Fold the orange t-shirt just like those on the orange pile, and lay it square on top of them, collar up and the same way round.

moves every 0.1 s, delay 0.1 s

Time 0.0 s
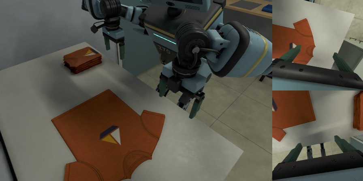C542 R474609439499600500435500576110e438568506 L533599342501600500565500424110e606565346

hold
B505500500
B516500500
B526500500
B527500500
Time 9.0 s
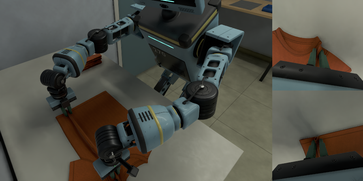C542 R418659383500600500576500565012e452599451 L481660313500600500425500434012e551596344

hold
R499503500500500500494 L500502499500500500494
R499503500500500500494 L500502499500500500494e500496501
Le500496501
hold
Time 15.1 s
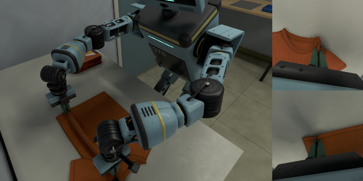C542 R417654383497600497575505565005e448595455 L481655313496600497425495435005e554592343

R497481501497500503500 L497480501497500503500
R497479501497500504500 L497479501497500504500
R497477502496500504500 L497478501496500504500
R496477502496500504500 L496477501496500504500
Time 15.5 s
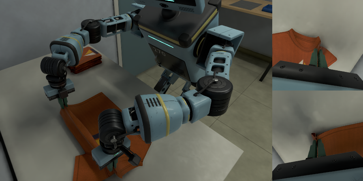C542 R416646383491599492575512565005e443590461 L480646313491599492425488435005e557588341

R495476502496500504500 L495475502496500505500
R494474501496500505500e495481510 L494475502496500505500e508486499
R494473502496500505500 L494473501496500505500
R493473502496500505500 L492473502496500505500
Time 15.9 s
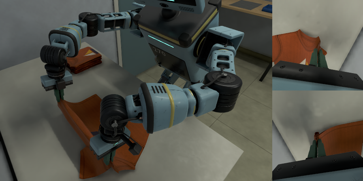C542 R414634384484598486574521564005e440583466 L478635314484598486426479436005e561583340

R491474503495500505500 L491473503495500505500
R490472503495500506500 L490472503495500506500
R489472503495500506500 L490472503495500506500e501487502
R489472503495500506500 L489472503495500506500e501484504
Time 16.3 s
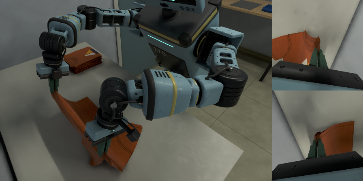C542 R410623385476595479571532562005e438576472 L474623315476595479429468438005e562578341

R488473504495500506500 L488472504495500506500
R487472504495500506500 L487472504495500506500
R486472504495500506500 L485473504495500506500
R485474504495500506500 L485474504494500506500
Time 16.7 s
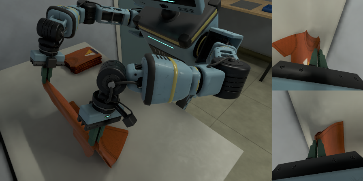C542 R405611387468590472568543559005e437571477 L468611317468590472432457441005e562572342

R484474505494500506500 L484474505494500506500
R483475505495500506500e499489512 L484474505495500506500
R483476505495500506500e499490511 L483476505495500506500
R483477505495500505500e499491510 L483477504495500506500
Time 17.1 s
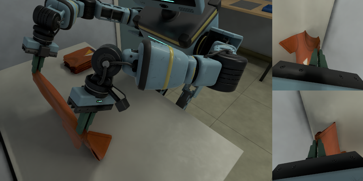C542 R398599389460585465564553556005e436567482 L462600319460585465436447444005e559568345

R483479506495500505500e498494510 L482478505495500505500
R482479506495500506500 L482478505495500505500
R482480505495500506500 L482480506495500505500
R482480505496500505500 L483481505496500505500
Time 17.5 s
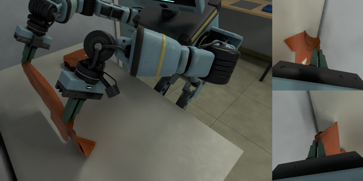C542 R390590392453578459559562551005e435564486 L454590321453579459441438449004e555564348

R483482505496500505500 L483482505496500505500
R483484505496501505500 L483483505496500505500
R484486505496500504500 L484485505496500505500
R485486505496500504500 L485486504496500504500
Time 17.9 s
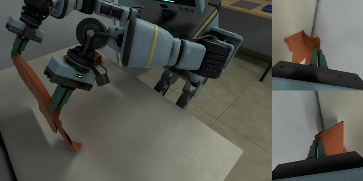C542 R383583394448572455555569547005e435563489 L446583323448572455445431452004e550562352

R485487504497500504500 L485488504496500503500e490492511
R486488504497500503500 L486489504497500503500e491494510
R488490504497500503500 L488490504497500504500
R489492504498500503500 L489491503498500503500
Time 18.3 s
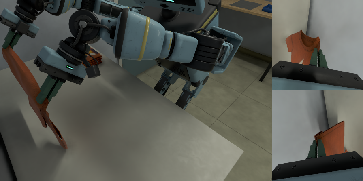C542 R377577396444567451551574544005e434562491 L440578325444567451449426456004e545560356

R490492503498500503500 L490492503498500502500
R491494502 L492493502498500502500
R495497501499500501500 L496496501
R499499500
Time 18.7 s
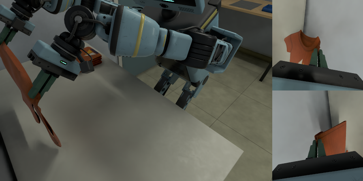C542 R373574397442564450549576542005e434562492 L436575326442564450452423458004e542560359

L500500500
hold
hold
hold
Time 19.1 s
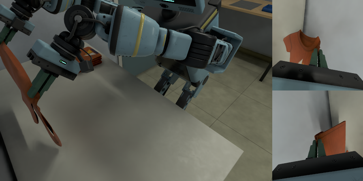C542 R373574397442564450548577542005e434563492 L436574326442564450452423458004e542560359

hold
hold
hold
hold
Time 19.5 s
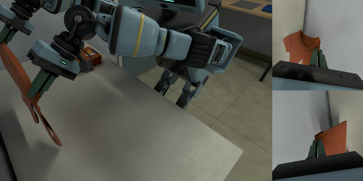C542 R373574397442564450548577542005e434563492 L436574326442564450452423458004e542560359

hold
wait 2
R502502502 L502502502
R505504504 L505504504
R506505506501500499500 L506505505501500499500
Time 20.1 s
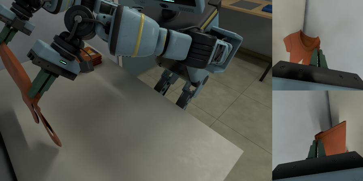C542 R373575397442564450548577542005e434563492 L436575327442564450452423458004e542560359

R507506506 L507506506
R508507507 L507507507
R509508507501500499500 L509508507501500499500
R509509509 L510509508
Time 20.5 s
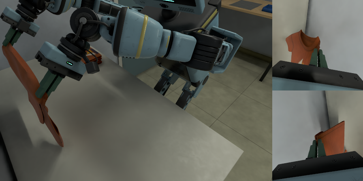C542 R376577400443565450549576543005e433563497 L439578329443565450451424457004e546560356

R510511509501500499500 L510511509501500499500
R511513511 L511513510
R513514511501500499500 L512514511501500499500e512499493
R514515511501500498500 L513515512501500499500e512498494
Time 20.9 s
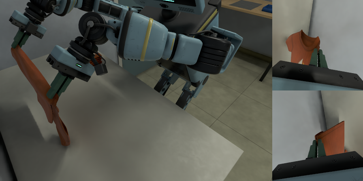C542 R381582404444566451550575544005e431564503 L444582333444566451450425456004e550560353

R514516512501500498500 L514515512501500499500
R515518513 L515518513502500498500
R516519514501500499500e498503517 L515519513
R516520515502500498500e499502516 L516521514501500498500
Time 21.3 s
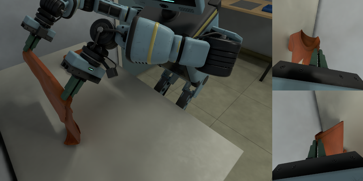C542 R387589409445568452552573545005e430566510 L450589338445568452449427455004e555560350

R517521515502500498500 L517522515501500498500
R518523515502500498500 L517523516502500498500
R518523516 L517524516502500498500
R518525517501500498500 L519525516502500498500
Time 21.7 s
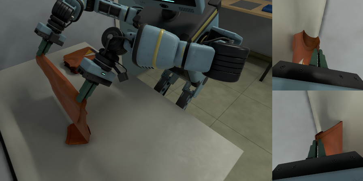C542 R395598415446571454553571546005e429568517 L457599345446570453447429454004e560562347

R519526517502500498500 L519525516e508504495
R520526516502500498500 L519526517501500498500
R520526516 L519526517502500498500
R519527518501500498500 L519528517502500498500
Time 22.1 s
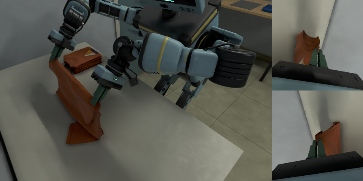C542 R403609422448573455555569548005e429572524 L466610352448572455445431452004e563565344

R519527518502500498500 L519527516501500498500
R519526517502500498500e501506511 L518527517501500498500
R519527516502500498500 L519527516502500498500
R519525516 L519526516502500498500e502507497
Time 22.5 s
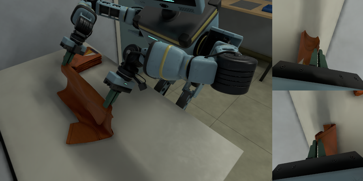C542 R411621430450575457557566549005e429577530 L474621359450575456444434451004e565569342

R518526516501500498500 L518526516e500506498
R518525516502500498500 L517525516501500498500
R517524515502500498500 L516524515502500498500
R516522514 L516523514502500498500
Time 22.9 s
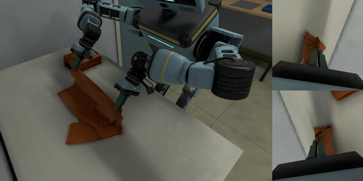C542 R419632437452577458558564550005e429581534 L482632366452577458442436450004e565572341

R516521514501500498500 L516521513
R516520513502500498500 L515520514501500498500
R514519512 L514519513501500498500
R513518511501500499500 L513518511
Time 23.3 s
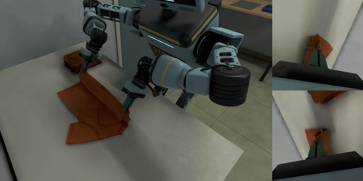C542 R426642443454579460560561552005e429585538 L489642372454579459441438448004e564577340

R512517511501500498500 L512517510502500499500e497508500
R511515511 L511515510e497506500
R511514510501500499500e501505502 L510514510501500499500
R510512508e500502501 L510513509
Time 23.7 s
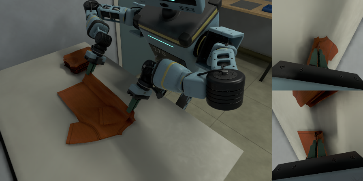C542 R431649447455580461561560552005e430589540 L494649377455580461440440447004e563581340

R509510507501500499500 L509511507501500499500
R508510507 L508510507
R507509506501500499500 L506508506501500499500
R505507505 L506507505
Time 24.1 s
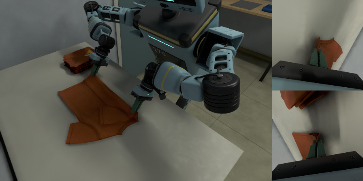C542 R435654451456581462562558553005e430590540 L498654380456581462439441447004e561584340

R504506504 L505506504
L503504503500500499500
hold
hold
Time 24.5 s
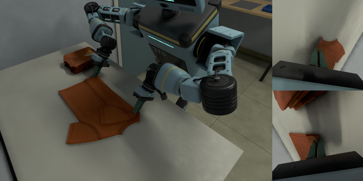C542 R437656452456582462562558553005e430591541 L500657382457582462438442446004e561586340

hold
hold
R503500502504500496500 L501499501503500497500
R505500504507500492500 L504500503507500493500
R506500505507500491500 L507500506508500491500
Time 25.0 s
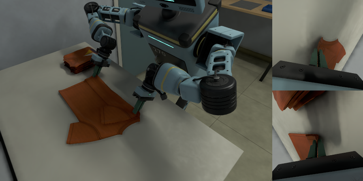C542 R438656453458584464563555555005e430591541 L500657382458583463437445445004e561585340

R508501507507500491500 L509501508508500491500
R510501509508500492500 L510501510507500492500
R511501509507500492500 L512501511507500492500
R511501509506500493500 L513501511507500493500e501495500
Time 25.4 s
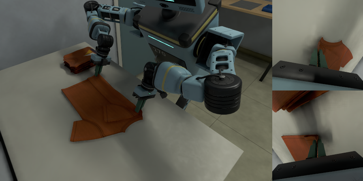C542 R441657456470592474569540560005e430589540 L504657385470591473431460440004e563584340

R510501510506500494500e500495500 L512501510506500494500e502496499
R510501509505500494500 L511501509505500494500
R509501507504500495500 L510501509504500495500
R507501506504500496500 L508501507503500496500
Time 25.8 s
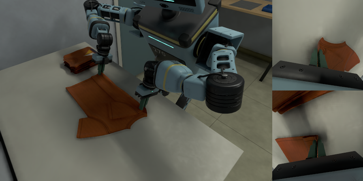C542 R446657460479596481573528563005e430587540 L509657390479596482428472437004e563583339

R506500505503500497500 L506501505502500497500
R503500503
hold
L500500501
